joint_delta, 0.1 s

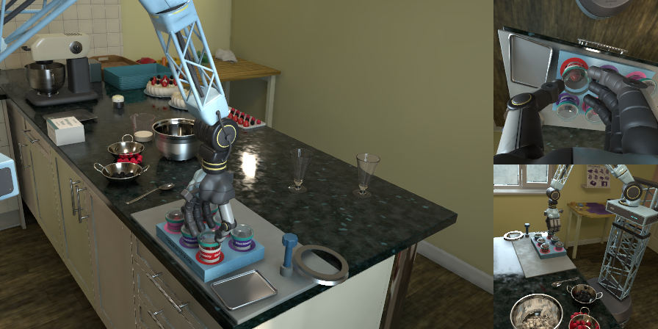R joints 47 45 16 114 -24 24 -98, 551 -316 133, 0 3 -100, 9 100 3, 42, tips 0 -32 175, 30 28 177, 0 33 179, -30 27 177. Torso joints 762. Camera -228 -998 782, 73 55 -41, 61 -79 5

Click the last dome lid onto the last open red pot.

R497508496496498496502485t500504499i500500500m500492498r500500500
